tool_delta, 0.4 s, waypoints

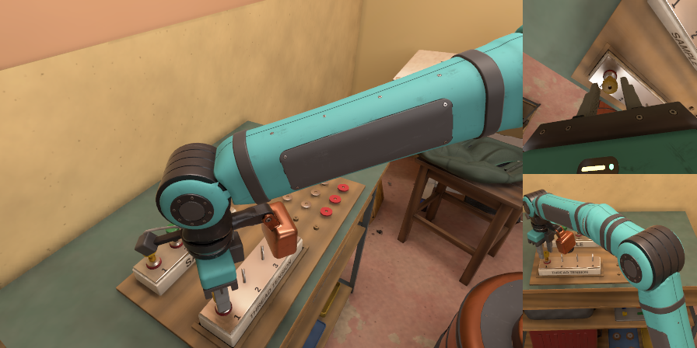R -88 457 299, 0 100 0, -33 0 94, 38. Camera 1279, -3 59 81, 100 4 0

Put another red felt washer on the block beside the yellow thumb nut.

R468519471500501497500
